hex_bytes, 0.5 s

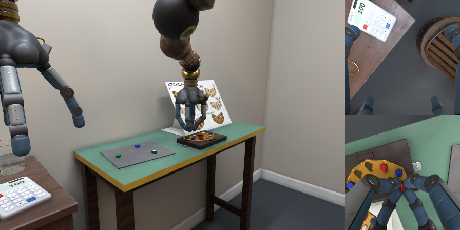R 78 245 949, 0 100 0, -96 0 27, 12, tips 0 -16 178, 16 0 178, 0 16 178, -16 0 178. L -282 100 380, 0 100 0, 78 0 63, 195, tips 0 110 179, 110 0 179, 0 -110 179, -110 0 179. Camera 323, 0 20 98, 100 0 0

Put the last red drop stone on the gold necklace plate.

4515727F58077FE516FFF8008008008008008008008008008008008007FE8057FE800800800000800800800800800800800800800800800800
